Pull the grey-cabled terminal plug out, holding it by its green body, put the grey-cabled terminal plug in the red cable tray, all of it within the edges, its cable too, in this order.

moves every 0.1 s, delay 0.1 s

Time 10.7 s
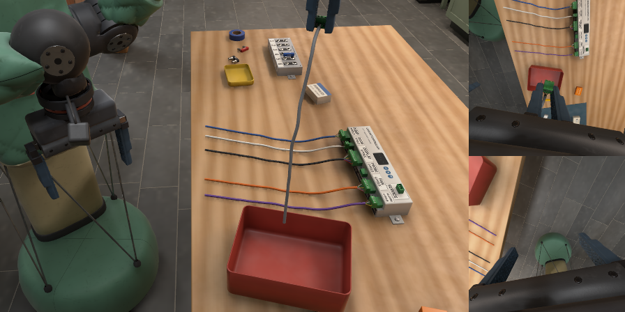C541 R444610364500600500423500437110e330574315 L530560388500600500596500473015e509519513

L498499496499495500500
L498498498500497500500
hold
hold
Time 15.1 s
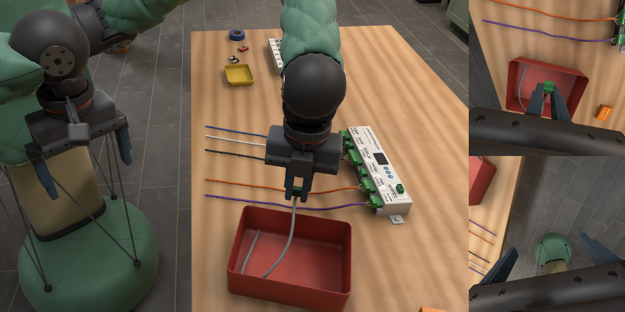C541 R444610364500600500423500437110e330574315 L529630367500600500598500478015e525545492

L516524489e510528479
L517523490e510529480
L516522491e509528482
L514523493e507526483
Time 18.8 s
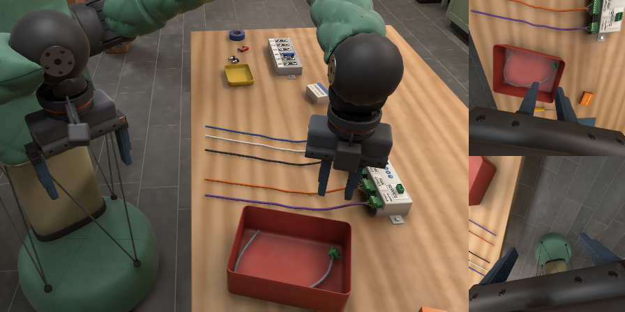C541 R444610364500600500423500437110e330574315 L540615362500600500598500478030e528551489

hold
hold
hold
hold
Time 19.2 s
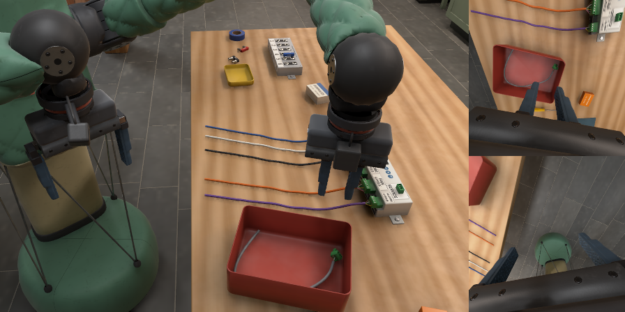C541 R444610364500600500423500437110e330574315 L540615362500600500598500478030e528551489

hold
hold
hold
hold
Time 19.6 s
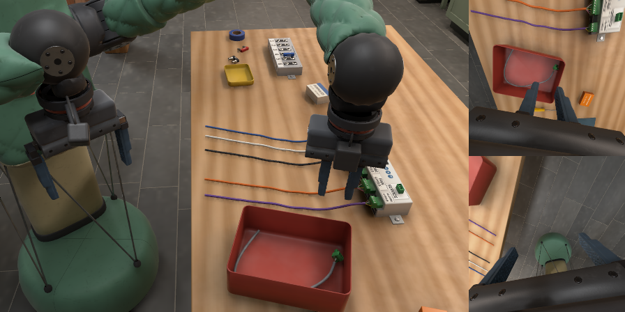C541 R444610364500600500423500437110e330574315 L540615362500600500598500478030e528551489

hold
hold
hold
hold
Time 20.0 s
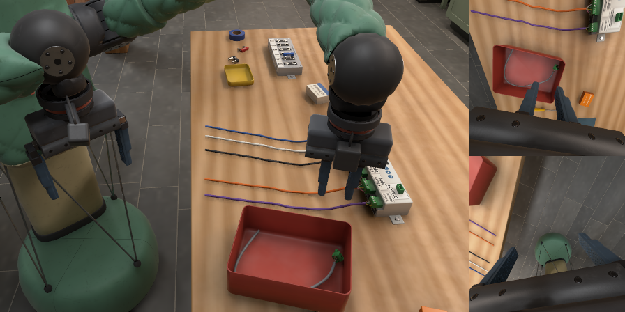C541 R444610364500600500423500437110e330574315 L540615362500600500598500478030e528551489

hold
hold
hold
hold
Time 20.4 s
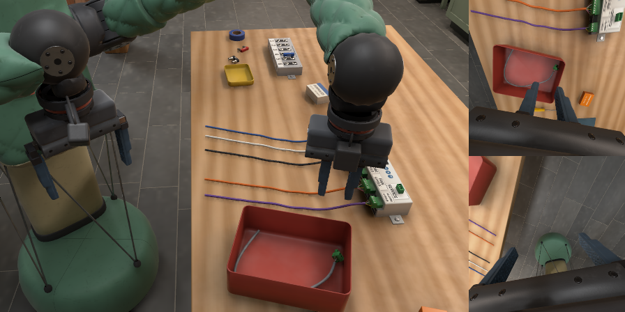C541 R444610364500600500423500437110e330574315 L540615362500600500598500478030e528551489

hold
hold
hold
hold
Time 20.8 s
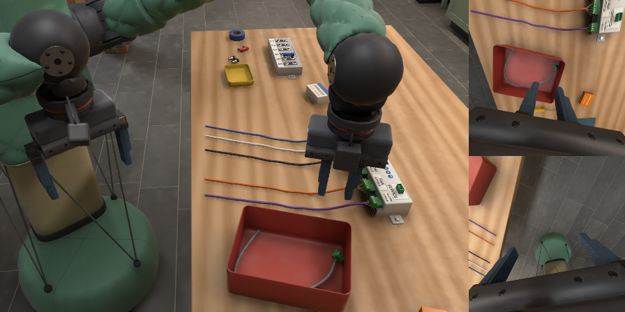C541 R444610364500600500423500437110e330574315 L540615362500600500598500478030e528551489

done
